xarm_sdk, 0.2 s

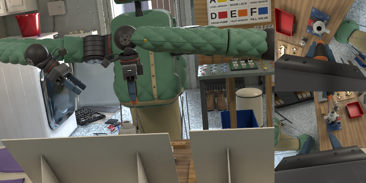R 552 -192 244, 0 71 -70, 100 0 0, 55. L 625 24 220, 0 0 -100, -99 -13 0, 29. Camera 1869 259 584, -95 -17 -27, -14 98 -12
right.set_servo_cartesian([551.5, -192.3, 243.6, 179.9, -45.4, 90.1])
right.set_gripper_position(428)
left.set_servo_cartesian([624.8, 24.1, 220.4, 180.0, -0.1, -82.8])
left.set_gripper_position(223)

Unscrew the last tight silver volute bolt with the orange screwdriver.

right.set_servo_cartesian([551.7, -192.3, 243.6, 179.8, -45.4, 90.1])
left.set_servo_cartesian([624.7, 23.6, 220.9, 180.3, 0.2, -111.3])
left.set_gripper_position(0)
